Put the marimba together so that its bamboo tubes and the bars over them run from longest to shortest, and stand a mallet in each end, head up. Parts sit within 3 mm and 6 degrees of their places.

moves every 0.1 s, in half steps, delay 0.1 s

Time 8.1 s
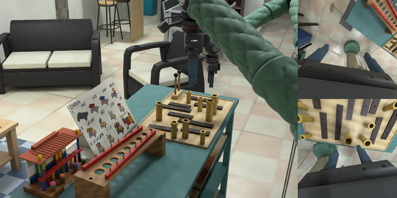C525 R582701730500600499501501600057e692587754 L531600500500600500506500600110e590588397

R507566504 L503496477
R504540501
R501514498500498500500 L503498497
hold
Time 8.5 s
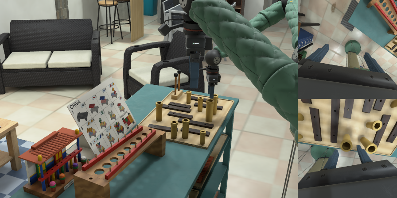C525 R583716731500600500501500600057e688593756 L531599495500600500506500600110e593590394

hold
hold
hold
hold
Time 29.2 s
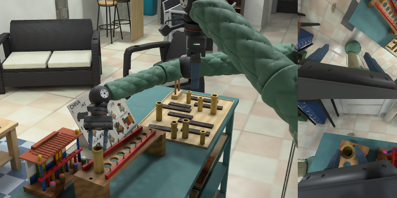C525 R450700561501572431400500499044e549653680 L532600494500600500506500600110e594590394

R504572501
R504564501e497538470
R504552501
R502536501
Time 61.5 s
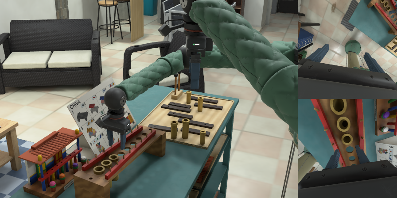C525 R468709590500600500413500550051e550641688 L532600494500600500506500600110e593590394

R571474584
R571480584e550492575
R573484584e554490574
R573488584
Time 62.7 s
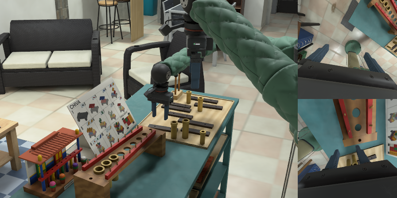C525 R514704644500600500413500550051e596636740 L532599494500600500506500600110e594590394

R573510586
R575510585
R573512584
R572512582
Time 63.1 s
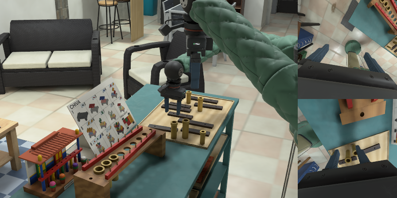C525 R529707662500600500413500550051e618635751 L532599494500600500506500600110e594590394

R567516577
R558538565
R539554546
R522552524e509502502
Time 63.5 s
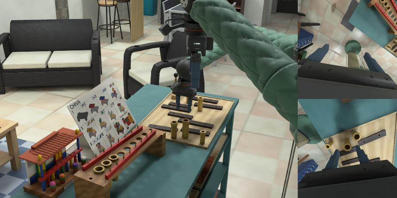C525 R543713679500600499413500550051e639634758 L532599494500600500506500600110e593590394

R508540506e487502497
R501516498e485508495
R504504499
hold
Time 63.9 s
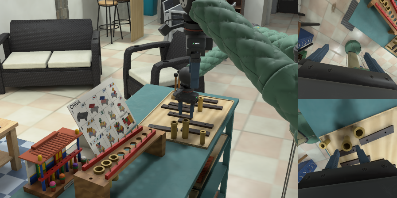C525 R545722682500600500413500550051e642634758 L531600494500600500506500600110e593590394

hold
hold
hold
R499496496
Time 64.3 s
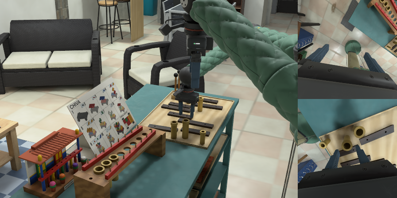C525 R546722682500600500413500550051e642634758 L532599494500600500506500600110e593590394

R501496494
hold
hold
hold
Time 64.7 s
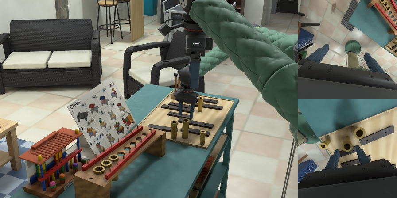C525 R546722682500600500413500550051e642635758 L532599494500600500506500600110e593590394

R502508500
R501518498
R501526498
R501526498
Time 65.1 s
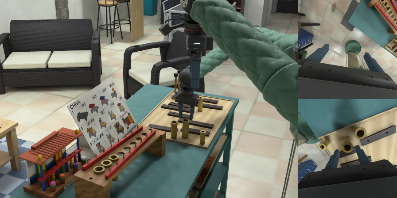C525 R546725681500600500413500550051e641635758 L532599494500600500506500600110e593590394

R501524498
R503518497
R502508500
R502500500
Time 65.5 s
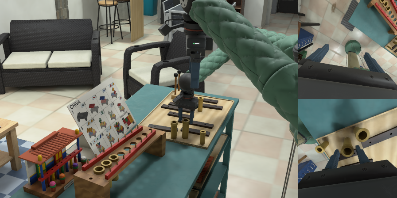C525 R546730681500600500413501550051e640637758 L532599494500600500506500600110e593590394

hold
R501496498500498500460
R501496498500498500460
R502498500502500500460
R502498500
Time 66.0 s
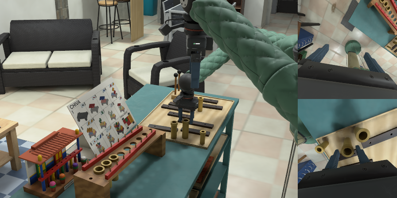C525 R546730681500600499413501549050e640637758 L532599494500600500506500600110e593590394

R502498500500500502490
R502498500500500502490
R502498500500500500490
hold
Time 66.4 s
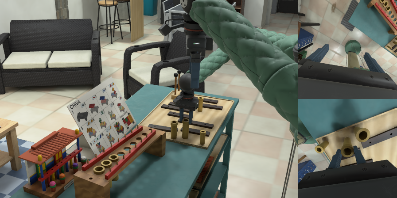C525 R546730681500600500413500550038e640637758 L532599494500600500506500600110e593590394

hold
hold
hold
R502480500
R502460500
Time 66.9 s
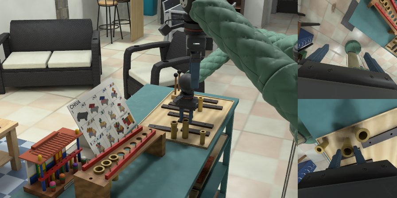C525 R546730681500600500413500550038e640637758 L532599494500600500506500600110e593590394

R501430498
R501404496
R496390493e494472501
R488388482
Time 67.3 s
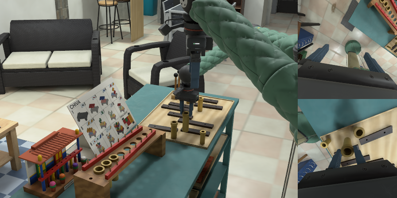C525 R545717681500600500413500549038e642634759 L532599494500600500506500600110e593590394

R471406462
R452424441
R436448427
R430462418
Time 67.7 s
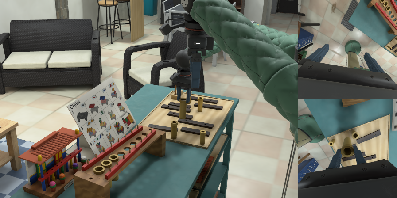C525 R539696674500600500413500549038e634630757 L532599494500600500506500600110e593590394

R427470414
R431470415
R431470413e387498444
R432472417e389492437
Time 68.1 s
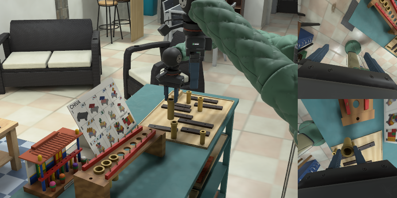C525 R523690656501600500413501549038e610631748 L531600494500600500506500600110e593590394

R430472418
R429474416
R427476414
R427480414
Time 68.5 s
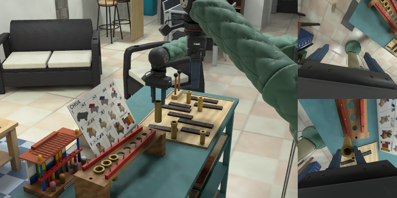C525 R508684638501600500413501549038e589629735 L532599494500600500506500600110e594590394

R430486418e412494420
R430492418
R427498416
R428506418
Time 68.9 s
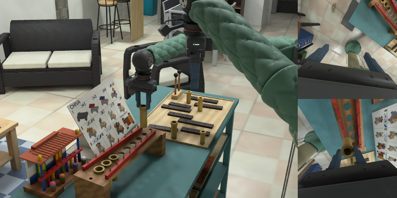C525 R491682620501600500413501549038e570628718 L531600494500600500506500600110e594590394

R428514418
R433524423e435516404
R446544436e448524416
R461560454e462532433
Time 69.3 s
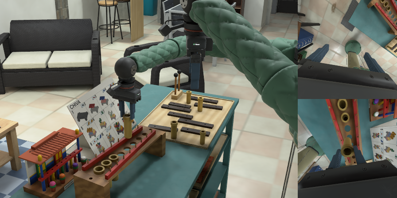C525 R475685601501600500413501549038e556630699 L531600494500600500506500600110e594590394

R479560478
R495542497
R503520503
hold
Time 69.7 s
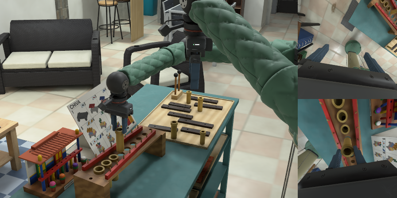C525 R469697594501600500413500549038e551635692 L531600494500600500506500600110e593590394

R503498503
hold
hold
hold
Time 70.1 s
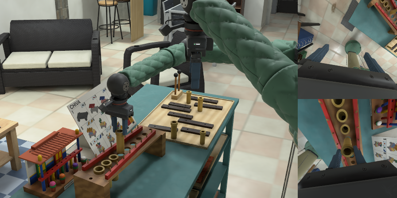C525 R469698594500600500413500549038e551636692 L532599494500600500506500600110e594590394

R503496505
R504496507
hold
hold
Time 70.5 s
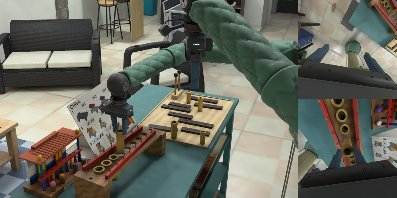C525 R469698595500600500413500549038e552636692 L532600494500600500506500600110e594590394

hold
R502504501
R502510501
R502512501
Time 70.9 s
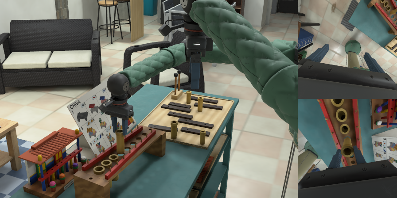C525 R469699595500600500413500549038e552636692 L532600494500600500506500600110e594590394

R502508501
R502506501
R502506501
hold
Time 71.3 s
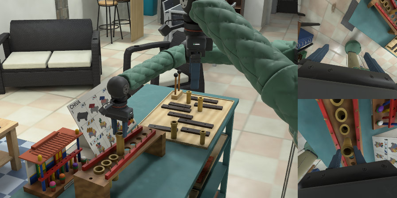C525 R469701595500600500413500549038e552637692 L532600494500600500506500600110e594590394

hold
hold
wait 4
R502510501
R502526501
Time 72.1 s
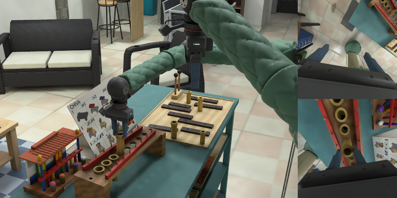C525 R469702595500600500413500549038e552638692 L532600494500600500506500600110e594590394

R502550501
R502566501e495536481
R504572501e495534481
R502560501
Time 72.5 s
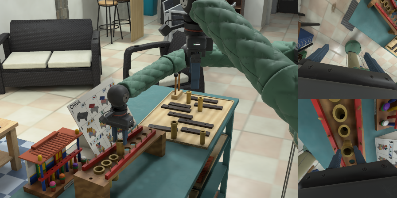C525 R469713595501600500413501549038e552643691 L532600494500600500506500600110e594590394

R502544501
R502524501500500502510
R502510501500500502506
hold
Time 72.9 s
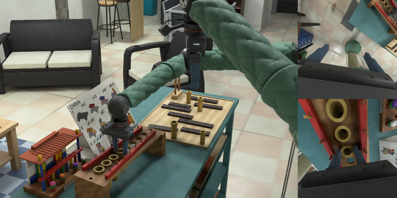C525 R469723595500600500413500549041e552647690 L532600494500600500506500600110e594590394

hold
hold
hold
R502482501
R505462503
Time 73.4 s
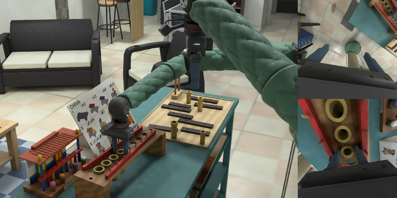C525 R469724595500600500413500550044e552648690 L532600494500600500506500600110e594590394

R511438514
R523426530500500500505
R539436555e523472546
R555454578e538476565
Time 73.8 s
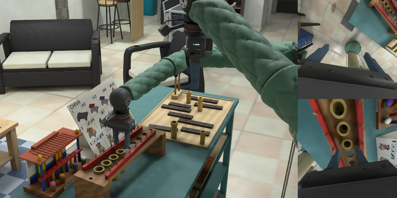C525 R471712598500600500413500550044e554643694 L531600494500600500506500600110e594590394

R563470586e547486571
R565480588
R566486589
R566494591
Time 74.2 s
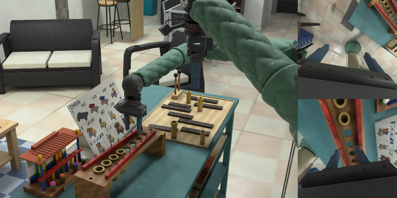C525 R484705615499600500413499549049e565638712 L532599494500600500506500600110e594590394

R566500591
R565508588e565500561
R563514588e569496560
R564518590
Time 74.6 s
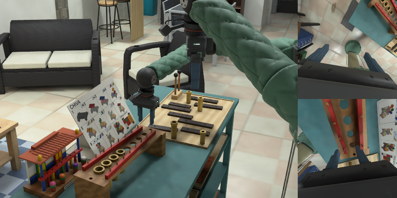C525 R497706634500600500413499549049e582638729 L532599494500600500506500600110e594590394

R565518588
R565520588
R563520588
R563520586
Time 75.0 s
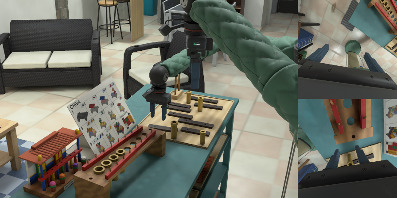C525 R511710654500600500413499549049e601637742 L532599494500600500506500600110e594590394

R563520586e581494541
R565522586e578494533
R556526573e568498527
R546532559e549502517
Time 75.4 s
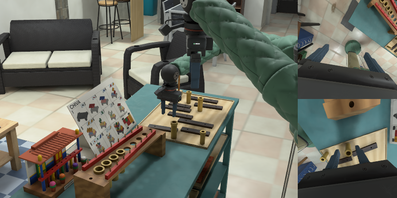C525 R525715672500600500413500549049e621636752 L532599494500600500506500600110e594590394

R526534533e520508506
R511530512e495508497
R502520501
hold
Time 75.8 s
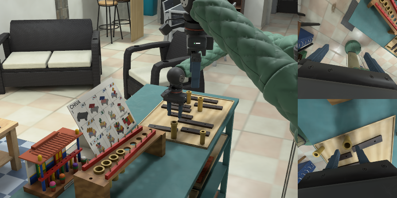C525 R531723681500600500413500549049e629637755 L532599494500600500506500600110e593590394

R501496498
hold
hold
hold
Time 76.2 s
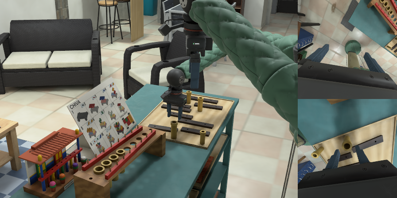C525 R531724681500600500413500550049e629637755 L532599494500600500506500600110e593590394

R501496498
R499496496
hold
R501498498
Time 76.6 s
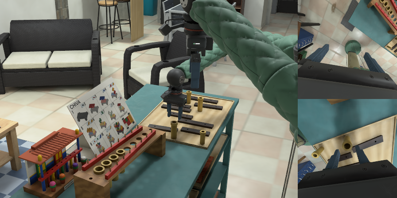C525 R531724681500600500413500550049e629637755 L532599494500600500506500600110e593590394

hold
hold
R504506499
R503518497
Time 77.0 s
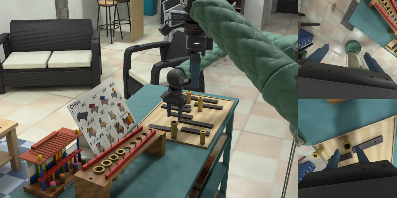C525 R531724680500600500413500550049e629637755 L532599494500600500506500600110e593590394

R501526498
R501526498
R502524500
R502520500
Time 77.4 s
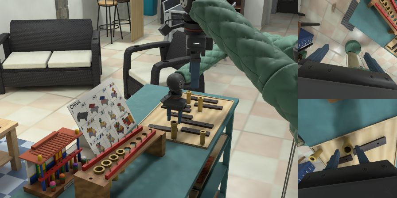C525 R531730680500600500413500550049e628639754 L532599494500600500506500600110e593590394

hold
hold
R504496499500500500460
R501498498500500500460
